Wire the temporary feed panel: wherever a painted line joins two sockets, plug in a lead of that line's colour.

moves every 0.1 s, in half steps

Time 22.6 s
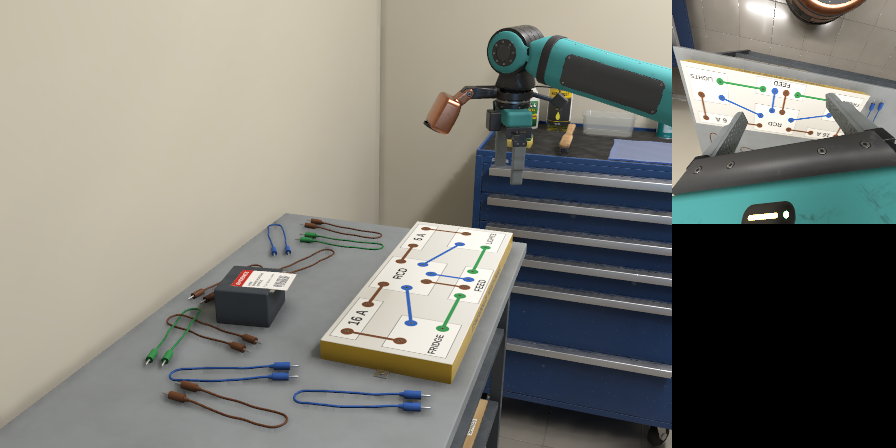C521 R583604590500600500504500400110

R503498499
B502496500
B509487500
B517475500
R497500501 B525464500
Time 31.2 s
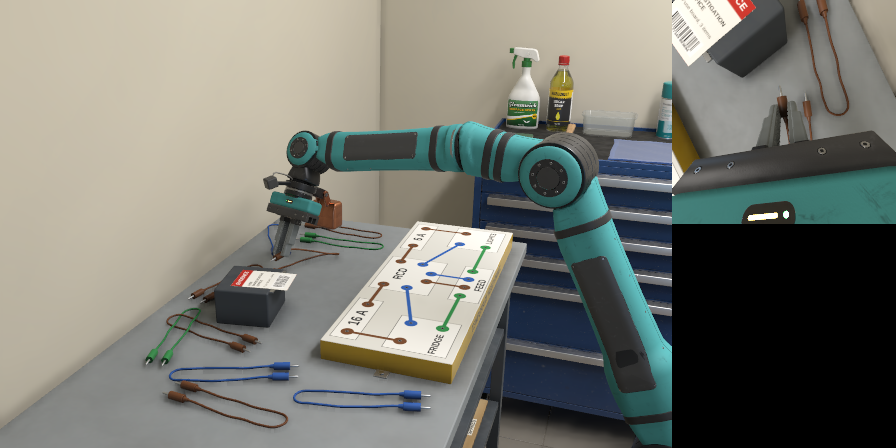C521 R469656622472589464418498557012

R468338456527464496500
R466338455530462497500
R466338455532462498500
R470338457534460500500
R477342461535460503500
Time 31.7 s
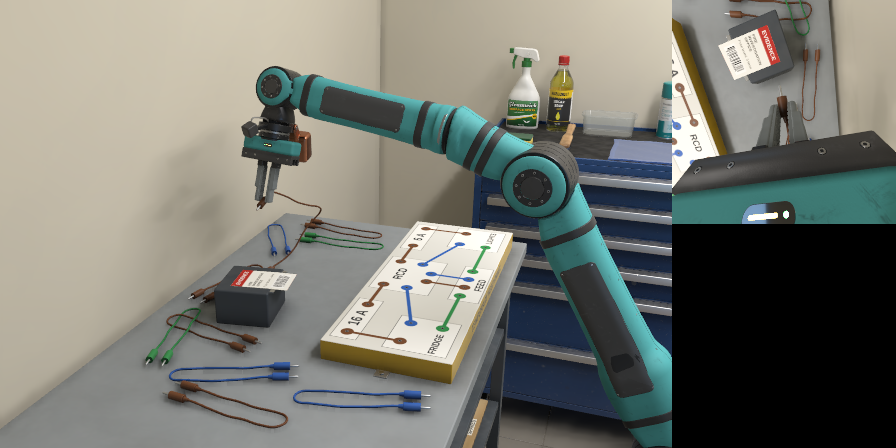C521 R461621613483596479405490531012

R485350468534460505500
R499366479534462507500
R509384486534462507500
R517402493533462509500
R525414495533462509500
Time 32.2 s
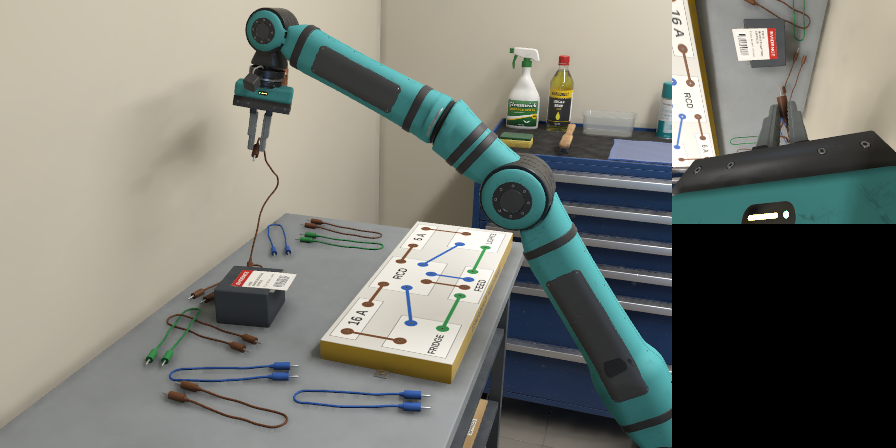C521 R461594609481598499402481498012

R539416496530462510500
R560410490529462509500
R595404480527462509500
R622408475525464506500
R638430469523468506500
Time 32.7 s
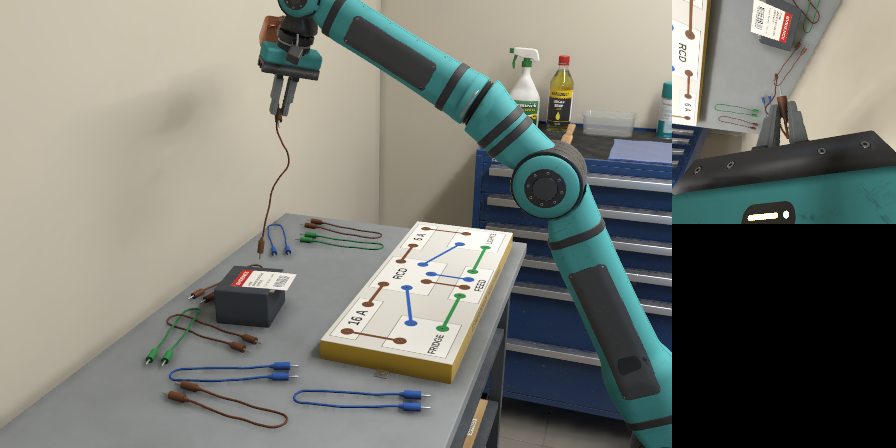C521 R475575607474596513408479466012

R640456470520472504500
R638480469518472504500
R640492470519472506500
R649498469519472506500
R658500467520472509500
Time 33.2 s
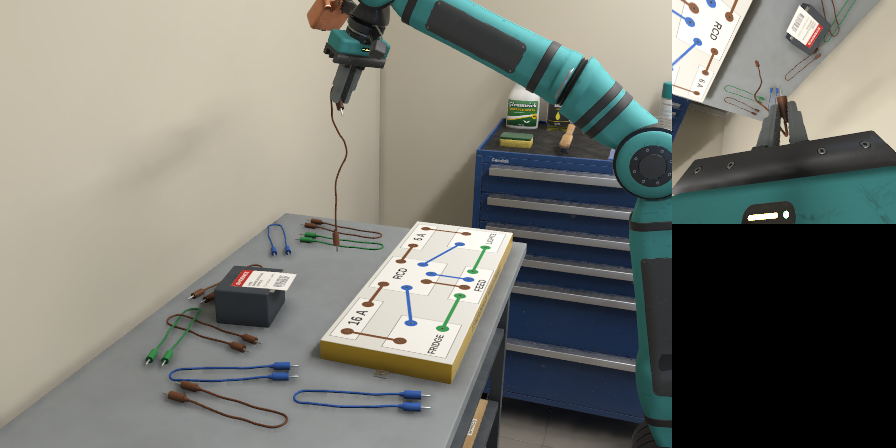C521 R505570601466592520419482445012

R662502467520470509500
R664506467520468511500
R667512466520468511500
R664526474521470513500
R656546488520470515500
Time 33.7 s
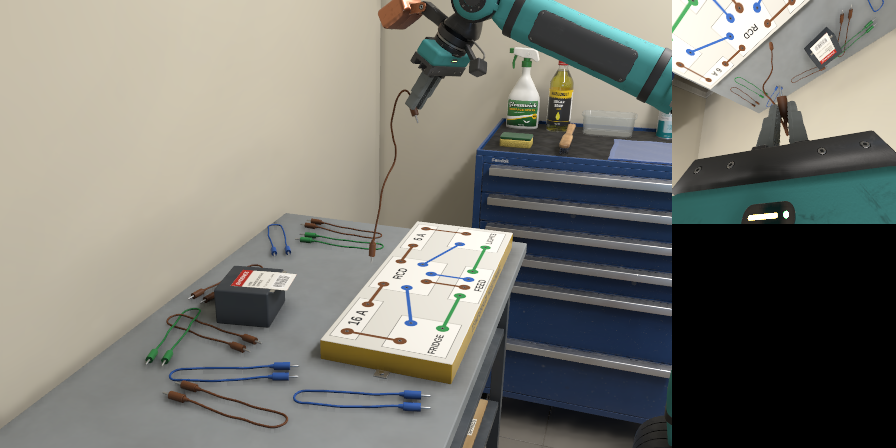C521 R540572595454585524436486425012

R633566512520470515500
R604580542518472514500
R576588571518474514500
R556590594518476516500
R543588607518478516500
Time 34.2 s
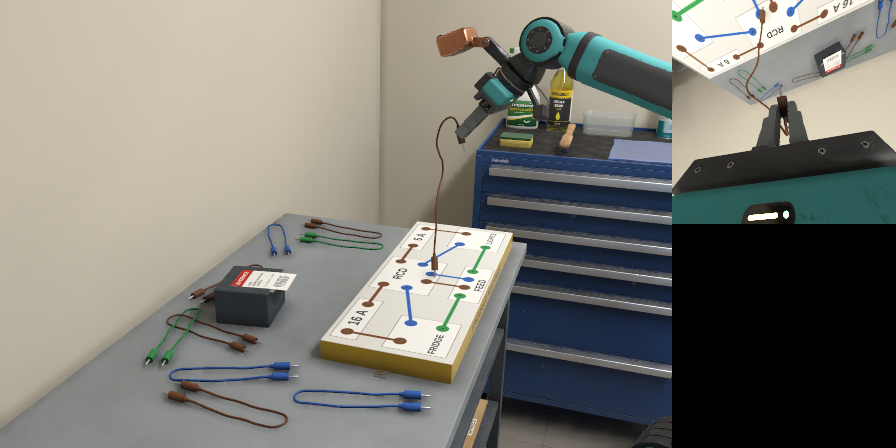C521 R562589604438575523455490411012

R539588614515478518500
R537592619515478518500
R537596626515476518500
R538596628515476520500
R537598630515478520500
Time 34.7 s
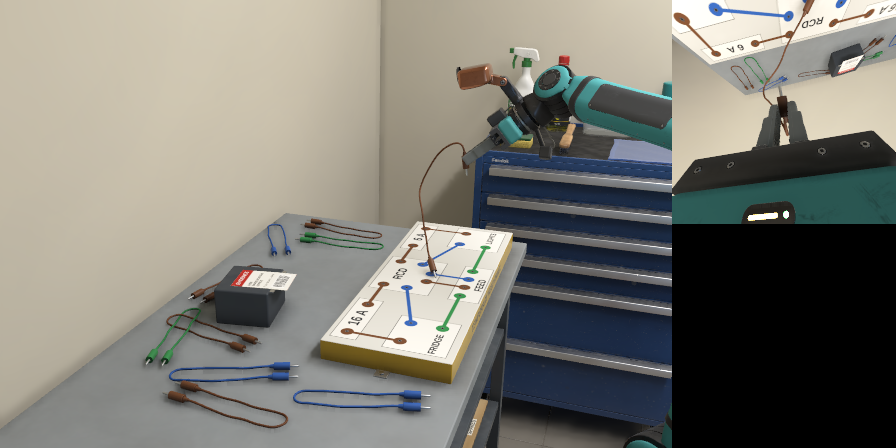C521 R569610630425563519472495404012

R536596629513480519500
R534598629511482518500
R533598624508484515500
R530598609505490510500
R525596586
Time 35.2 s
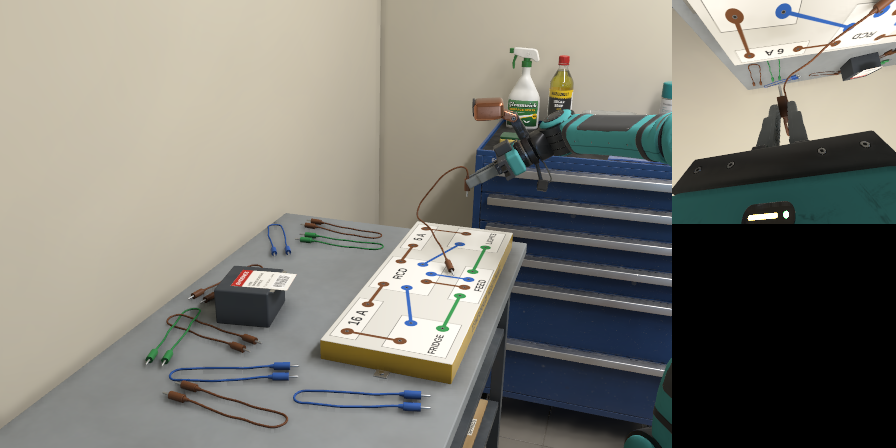C521 R575629655416552512485499401012

R517588556502498501500
R510578533
R508558515
R505540504
R503520499
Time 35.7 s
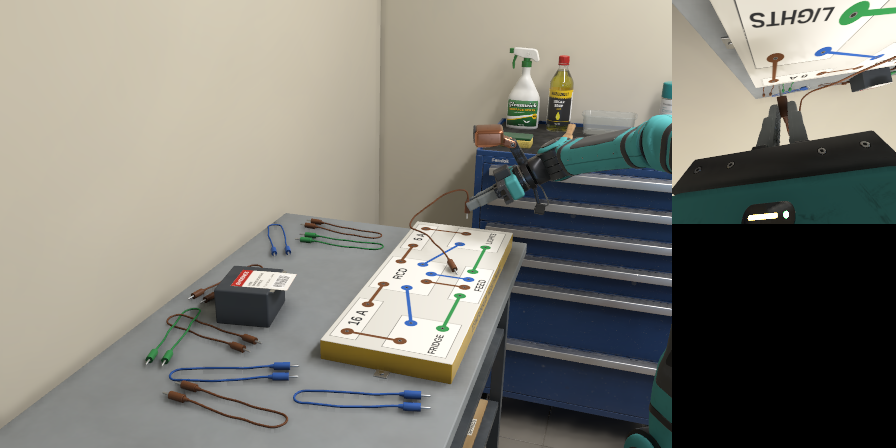C521 R578647666415552512487500401012

hold
hold
hold
hold
hold
